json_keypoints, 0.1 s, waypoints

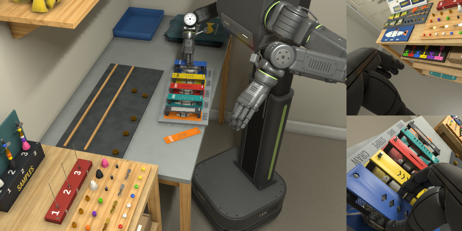R 129 -317 896, 0 3 -100, 61 79 2, 33, tips 13 14 105, 20 60 105, 5 60 105, -9 35 47, -18 35 43. L 379 390 1207, 0 0 -100, -99 -17 0, 81, tips 13 10 103, 18 -89 104, 3 -90 105, -11 -90 102, -24 -88 86. Base. Camera 958 1016 1963, -35 -65 -67, -87 49 -2
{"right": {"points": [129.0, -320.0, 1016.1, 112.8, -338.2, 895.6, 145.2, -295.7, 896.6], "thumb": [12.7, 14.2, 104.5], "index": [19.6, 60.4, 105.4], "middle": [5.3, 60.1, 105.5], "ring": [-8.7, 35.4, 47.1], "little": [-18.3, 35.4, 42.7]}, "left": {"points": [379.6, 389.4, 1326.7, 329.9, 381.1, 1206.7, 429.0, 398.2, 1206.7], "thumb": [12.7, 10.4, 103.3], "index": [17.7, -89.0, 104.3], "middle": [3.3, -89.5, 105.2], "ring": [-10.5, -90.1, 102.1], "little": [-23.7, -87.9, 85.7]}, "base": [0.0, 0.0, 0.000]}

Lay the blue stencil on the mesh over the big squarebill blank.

{"right": {"points": [128.5, -320.7, 1016.0, 117.4, -332.8, 895.5, 141.1, -301.7, 896.5], "thumb": [13.6, 26.9, 101.8], "index": [19.5, 54.0, 104.2], "middle": [4.6, 52.7, 103.5], "ring": [-7.9, 34.7, 47.6], "little": [-17.9, 35.4, 42.6]}, "left": {"points": [379.4, 389.4, 1326.7, 329.7, 381.2, 1206.8, 428.8, 398.4, 1206.7]}}
